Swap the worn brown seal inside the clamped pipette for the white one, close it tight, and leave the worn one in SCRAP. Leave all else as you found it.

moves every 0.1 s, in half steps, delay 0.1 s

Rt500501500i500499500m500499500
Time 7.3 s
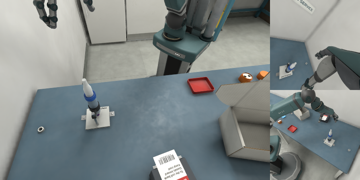C551 R460540347500600500433500425096t515488623i521606624m504606625e529528430

R500506500499504498500t500512501i500488501m500488500
R498516500495510495500t500512501i500486501
R496532499490520489500t500514501i500487500m500488500
R494550499483534484500t500512500i500488500m500488500
R494568499474544479500t500512500i500495500m500488500
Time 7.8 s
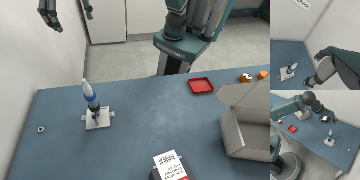C551 R460544347504600496428500431077t515501624i521591625m504594625e531527432

R494580499468550478500t500505500i500495500m500495500
R494590499464550479500t500504500i500496500m500495500
R492596500459548482500t500508500i500493500m500498500
R494602501456546486500t500499500i500499500m500499500
R496604501454542487500t501511499i500492499m500495499
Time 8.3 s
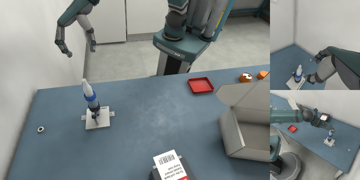C551 R459568344513590458404501472052t515514625i521580625m504582625e538521442

R498598500457534490500t500498500i500501500m500499500
R498584500465524494500
R498560500474516498500
R498538501482510500500i500502500
R500520502490506500500
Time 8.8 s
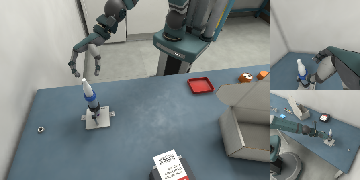C551 R458589343505570429400503495053t515513625i521581625m504581625e540520444

hold
hold
R499500498t500501500i500499500m500499500
R500508492500498500500t500503500i500498500
R500516484t501509499i500494499m500497499
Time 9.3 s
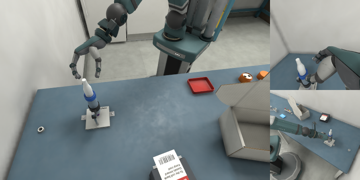C551 R458590343504568427400503497053t515513625i521581625m504581625e540520443

R501526469502496500500t500504500i500498500m500498500
R503534460502494500500t500498500i500501500m500499500
R504538458500494500500m500501500
R504534464500496500500t500504500i500495500m500495500
R503526472500496500500t500505500i500495500m500495500
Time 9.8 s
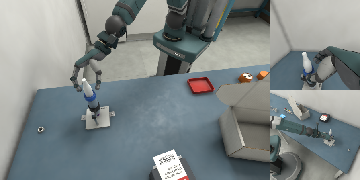C551 R459599334507569428400503493049t515515624i521579625m504579625e535523436

R503518480i500495500m500495500
R503510488t500499500i500496500m500495500
Ri500496500m500495500
Ri500496500m500495500
Ri500496500m500498500
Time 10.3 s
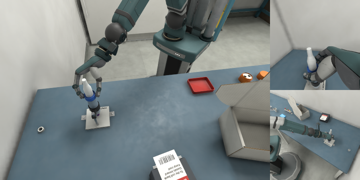C551 R459602330509568428400503491038t515518624i521572625m504571625e533526433

Ri500496500m500501500
Rt500502500i500499500m500499500
R500500500502498500500t501514497i500493498m500495498
R500498498514492503500t502524494i499486496m500491497
R499498496528484504500t502524494i499485496
R497496493541472508500t501525494i499484496m500490498
R498494489553460512500t501528492i500483494m500490497
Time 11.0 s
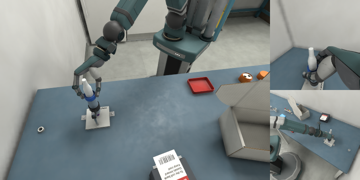C551 R459602330511576436401502485033t516520624i521568625m504569625e533526432

R501494486557446520500t500532491i500481494m501490497
R503496486558432526500t498534488i499480493m501490496
R507496487555420536500t496534489
R511498488550410543500t494533489
R514500493541406551500
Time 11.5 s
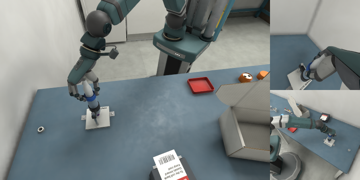C551 R459602329512599488422502438030t522521624i521566624m504567625e528533424

R515504497532408557500
R512506501523416561500
R509508504516424563500t496532489m501488495
R507510506508436563500
R504512507500450560500
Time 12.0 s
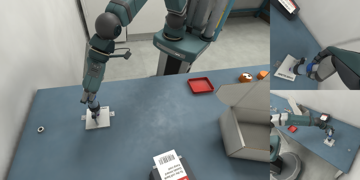C551 R461602329465593507483501401030t518522624i521566624m504568626e532530425

R501510506497466549500
R497508503496478534500t498525493i500486496m501491496
R492504500499498504500t499508499i500495499m500496499
R486500497502518474500t501499500i500501500m500501500
R483498494502538447500t501497500i499503500m500503500
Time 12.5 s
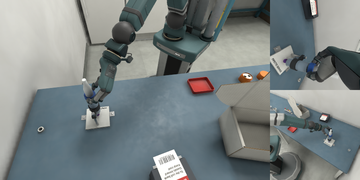C551 R462602329432572491515502401032t516521624i521566624m504569626e536526429

R481498493499558434500t500496499i499505500m500505499
R481496495490574428500t499494500i500509501m500508500
R484494500481588432500t499496500i500510501m500506500
R485494503470594437500t499500501i500505501m500503500
R486498505461596446500t499502500
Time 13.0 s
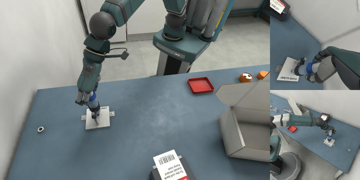C551 R460602329484598509461502408047t516514624i521577625m504577626e528534422

R489500510452594452500
R492500515442592458500
R496502516434580468500
R498504516432566476500t500505500i501494500m500494500
R501506515442546484500
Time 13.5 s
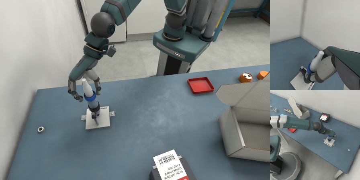C551 R459602329517592465408502461046t515516624i521578626m504578626e530529429

R500506510457528490500t500505500i500494500m500494500
R498502501490506498500t500502499i500498499m500499499
R497496493526484504500t501513497i499492498m500496498
R497494487553462512500t502525493i499485496m500493497
R497494485565444520500t503533490i499481494m500490497
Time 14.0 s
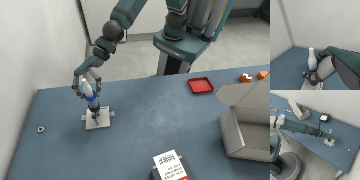C551 R459602330512577438401502484035t516520624i521570625m504571625e532526432

R501494486567426530500
R503496486563412538500t502532490m501491497
R507500487555406546500t501529492i500485496m501492498
R511502490545402552500t500524493i500488497m500494498
R513504497535402562500t499520495i500491498m500496499
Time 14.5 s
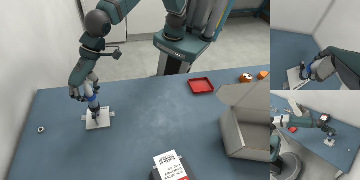C551 R460602329505600498433502426032t516521624i521568624m504569625e527534423

R515508499525406568500t499515497i500494499m500498499
R514510503516418572500t498511498i500496500
R511512505508432572500t498509498i500497500m500499499
R507512506500452562500
R505510503498470545500t499507499
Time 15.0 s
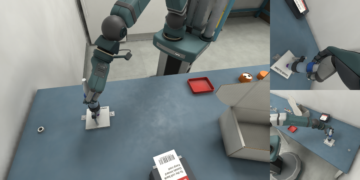C551 R461602329449586502499501400033t516521624i521569625m504570625e534528427

R498504500502492511500t500502500i500498500m500499500
R493500496504516474500t500499500i500501500m500501500
R489496493502538447500t500497500i500503500m500503500
R487496493499556434500t500495500i500505500m500505500
R485494494490572430500t500495500i500506500m500506500
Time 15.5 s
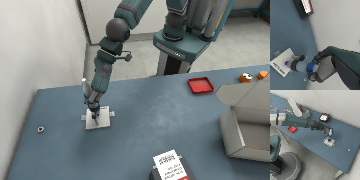C551 R461602329441580497507502400037t516519624i522571625m504571625e534528427

R484494498481586432500t500497500
R485494503472594438500t500501500
R488496505462596444500
R491498510452596452500
R493502513442590460500
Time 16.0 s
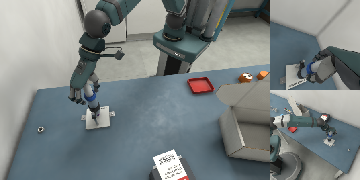C551 R460602329506600497432502427046t515516624i522577625m504578625e527534423

R497504514436578468500
R498504516434566476500t500505500i499495500m500495500
R499504514440548484500
R500504510457530492500t499505500i500495500m500495500
R500502502492506498500t500501500i500499500m501500500
